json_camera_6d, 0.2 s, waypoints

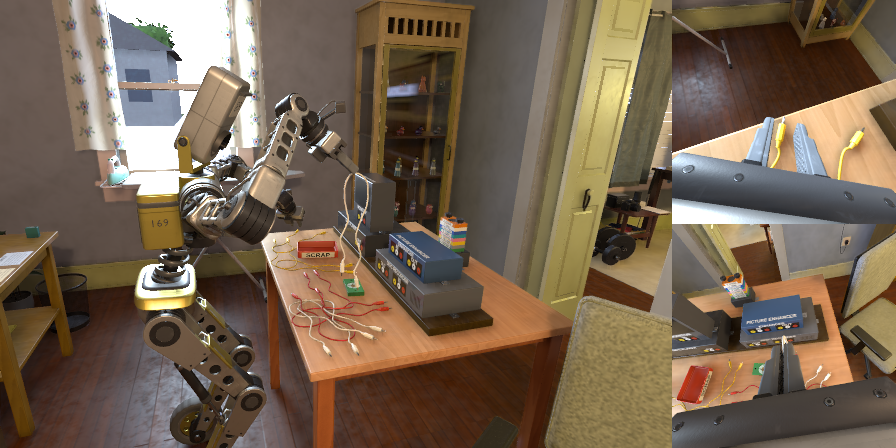R 41 -141 1016, 67 56 48, 38 29 -88, 3. L -179 -2 1807, 16 47 87, 97 10 -23, 26. Base. Camera 1409, 2 -95 -31
{"right": {"position": [0.041, -0.141, 1.016], "rotation": [0.635, -0.772, 0.016, 0.380, 0.294, -0.877], "gripper": 0.003}, "left": {"position": [-0.179, -0.002, 1.807], "rotation": [0.193, -0.877, 0.440, 0.968, 0.098, -0.230], "gripper": 0.026}, "base": [0.000, 0.000, 0.000]}

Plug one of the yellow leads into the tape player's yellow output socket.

{"right": {"position": [0.041, -0.140, 1.016], "rotation": [0.635, -0.772, 0.016, 0.380, 0.294, -0.877], "gripper": 0.004}, "left": {"position": [-0.178, 0.016, 1.815], "rotation": [0.218, -0.870, 0.442, 0.959, 0.107, -0.263], "gripper": 0.026}, "base": [0.000, 0.000, 0.000]}
